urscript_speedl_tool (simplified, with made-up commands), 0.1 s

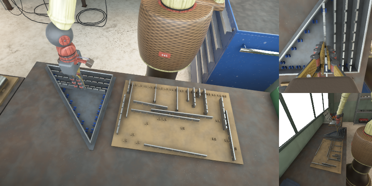R -245 634 466, 0 100 0, 17 0 99, 4. Camera 714, 3 83 56, 100 -4 0

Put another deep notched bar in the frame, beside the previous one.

speedl(in_tool([-0.003, 0.007, 0.058, 0.00, 0.00, 0.00]), a=5)
rq_move(255)
